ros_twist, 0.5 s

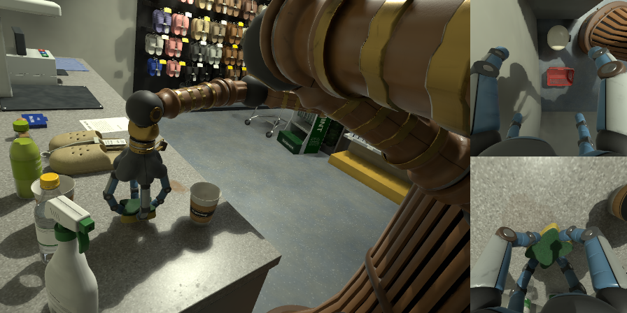R 763 62 963, 0 0 -100, -57 82 0, 50, tips 0 -35 177, 40 0 178, 0 34 177, -40 0 178. L 397 639 1211, 0 0 -100, 0 -100 0, 195, tips 0 110 179, 110 0 179, 0 -110 179, -110 0 179. Camera 541 640 1475, 0 -89 -45, -97 -11 22

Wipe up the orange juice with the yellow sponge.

right_twist: {linear: {x: -0.145, y: 0.174, z: 0.020}, angular: {x: 0.00, y: 0.00, z: 0.00}}
right_gripper: {position: 0.034}
right_thumb: {thumb_x: 0.000, thumb_y: 0.000, thumb_z: 0.000}
right_index: {index_x: 0.000, index_y: 0.000, index_z: 0.000}
right_middle: {middle_x: 0.000, middle_y: 0.000, middle_z: 0.000}
right_ring: {ring_x: 0.000, ring_y: 0.000, ring_z: 0.000}
left_twist: {linear: {x: 0.000, y: 0.001, z: 0.000}, angular: {x: 0.00, y: 0.00, z: 0.00}}
left_gripper: {position: 0.195}
left_thumb: {thumb_x: 0.000, thumb_y: 0.000, thumb_z: 0.000}
left_index: {index_x: 0.000, index_y: 0.000, index_z: 0.000}
left_middle: {middle_x: 0.000, middle_y: 0.000, middle_z: 0.000}
left_ring: {ring_x: 0.000, ring_y: 0.000, ring_z: 0.000}
